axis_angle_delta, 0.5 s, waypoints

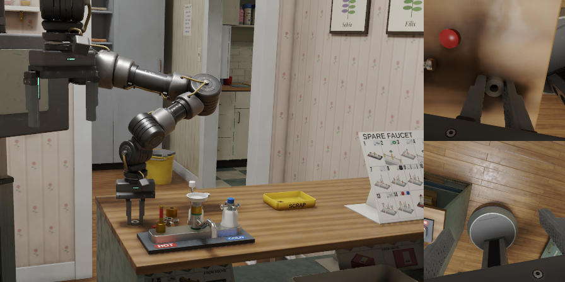R 599 -157 397, 0 0 -100, 0 -100 0, 110. L 294 288 14, 0 0 -100, -63 -78 0, 23. Base. Camera 1433 -717 550, -64 75 -19, 76 65 4

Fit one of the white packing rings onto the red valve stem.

right position: 0.0 0.0 0.0
left position: 1.4 -0.4 1.6; gripper: 1.5
base: 0.0 0.0 0.0
